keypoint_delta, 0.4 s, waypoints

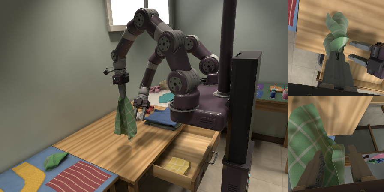R -70 513 1084, -23 71 -67, 94 0 -33, 44. L -145 338 1039, 0 100 1, 47 -1 88, 2. Base. Camera 1485, -2 32 95, 100 7 0

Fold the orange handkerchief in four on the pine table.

R485514475503499498495499501 L500500500498500496502500504 B500500500
